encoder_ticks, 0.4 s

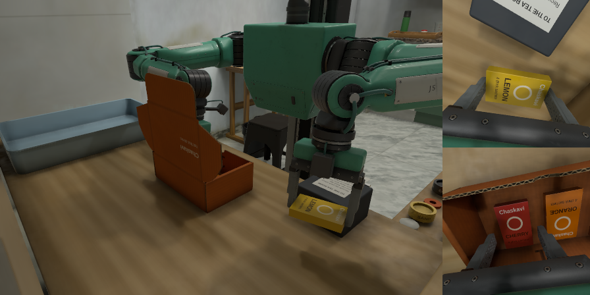R joints 87 14 -90 98 79 -89 85, 556 41 53, 14 0 -99, 3 100 0, 69. L joints 111 72 -112 110 89 -81 53, 545 426 93, 14 4 -99, -26 97 0, 93. Torso joints 502. Base. Camera 976 649 423, -60 -68 -41, -74 67 -2
3042,2206,1025,3158,2951,1036,3018,69,3311,2864,774,3304,3056,1127,2650,93,502,0,0,2048

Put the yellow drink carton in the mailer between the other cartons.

3099,2269,1088,3202,3033,994,2910,40,3388,2788,817,3369,3144,1048,2731,91,500,0,0,2048
